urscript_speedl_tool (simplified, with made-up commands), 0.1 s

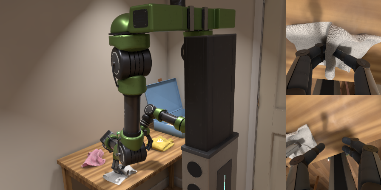R -32 680 1405, 0 100 0, 89 0 45, 40, tips 0 -29 145, 12 28 146, -12 28 147. L -166 766 1305, -1 100 -1, 66 2 75, 0, tips 0 6 138, 12 -11 142, -12 -10 142. Base. Camera 782, -1 24 97, 100 5 0

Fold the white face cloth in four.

right: speedl(in_tool([0.000, 0.000, 0.000, 0.00, 0.00, 0.00]), a=5)
right: rq_move(174)
right: set_thumb([0.000, 0.000, 0.000])
right: set_index([0.000, 0.000, 0.000])
right: set_middle([0.000, 0.000, 0.000])
left: speedl(in_tool([0.000, 0.000, 0.000, 0.00, 0.00, 0.00]), a=5)
left: rq_move(255)
left: set_thumb([0.000, 0.056, 0.040])
left: set_index([0.000, -0.052, 0.035])
left: set_middle([0.000, -0.053, 0.034])
set_base([0.000, 0.000, 0.00])
